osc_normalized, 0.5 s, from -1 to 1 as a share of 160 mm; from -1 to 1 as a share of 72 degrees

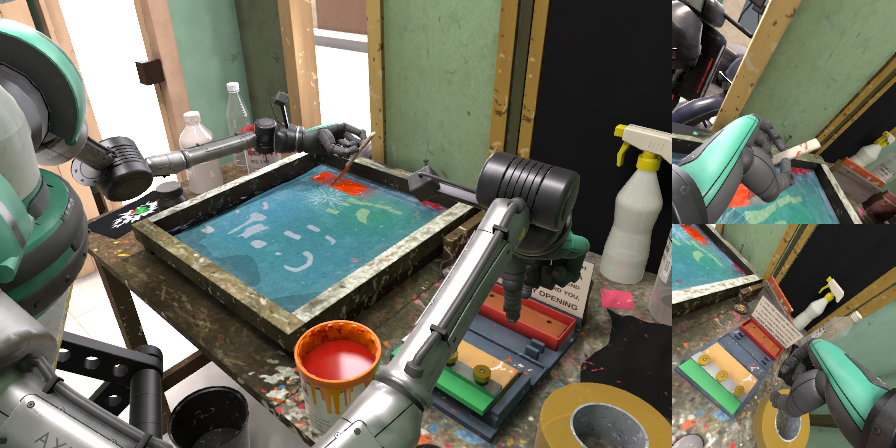R 599 -164 196, -1 1 -100, 78 62 0, 18, tips 15 23 124, 15 70 126, 6 43 74, -10 40 66, -22 39 59. L 625 455 143, 55 -78 -29, -83 -55 -9, 4, tips 17 -33 107, 18 -60 108, 7 -45 62, -10 -43 56, -22 -42 51. Base. Camera 277 -567 597, 22 83 -51, 95 -30 -7

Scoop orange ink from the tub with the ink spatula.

[0.000, 0.000, 0.000, 0.000, 0.000, 0.000, 0.62, 0.000, 0.000, 0.000, 0.000, 0.000, 0.000, 0.000, 0.000, 0.000, 0.000, 0.000, 0.000, 0.000, 0.000, 0.000, -0.064, 0.121, 0.002, 0.000, 0.000, 0.000, 1.00, 0.000, 0.000, 0.000, 0.000, 0.000, 0.000, 0.000, 0.000, 0.000, 0.000, 0.000, 0.000, 0.000, 0.000, 0.000, 0.000, 0.000, 0.000]
